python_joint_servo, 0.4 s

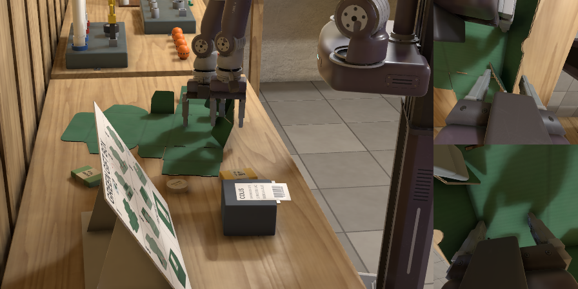R joints -18 63 14 84 28 20 -105, 459 -21 817, -2 16 -99, 99 11 0, 92. L joints -21 36 38 95 -2 11 -61, 378 70 865, 1 1 -100, -100 -10 -1, 64. Torso joints 783. Base. Camera 158 1745 1568, 13 -90 -42, -99 -16 2
right.servo_j([-0.316, 1.101, 0.241, 1.465, 0.490, 0.341, -1.832])
right.gripper.move(0.092)
left.servo_j([-0.359, 0.620, 0.668, 1.663, -0.041, 0.186, -1.073])
left.gripper.move(0.064)
torso.move(0.783)
base.move(0.000, 0.000, 0.000)

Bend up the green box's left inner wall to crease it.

right.servo_j([-0.312, 1.125, 0.251, 1.443, 0.527, 0.332, -1.856])
left.servo_j([-0.151, 0.554, 0.622, 1.704, 0.078, 0.372, -1.377])
left.gripper.move(0.075)
torso.move(0.782)
